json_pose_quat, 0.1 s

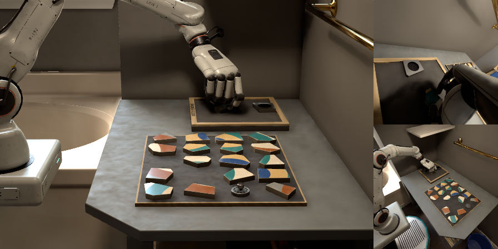R 658 247 27, 1 1 -100, 60 -80 0, 18, tips 24 39 155, 24 92 157, 9 64 89, -14 60 80, -31 59 72. Base. Camera 520 -1418 535, 2 95 -32, 100 -2 0
{"arm": {"position": [0.658, 0.247, 0.027], "rotation": [0.001, -0.949, -0.315, -0.007], "gripper": 0.018, "thumb": [0.024, 0.039, 0.155], "index": [0.024, 0.092, 0.157], "middle": [0.009, 0.064, 0.089], "ring": [-0.014, 0.060, 0.080], "little": [-0.031, 0.059, 0.072]}, "base": [0.000, 0.000, 0.000]}

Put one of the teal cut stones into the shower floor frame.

{"arm": {"rotation": [0.001, -0.949, -0.316, -0.006], "gripper": 0.003, "thumb": [0.025, 0.046, 0.153], "index": [0.026, 0.085, 0.154], "ring": [-0.015, 0.060, 0.080], "little": [-0.030, 0.059, 0.073]}}
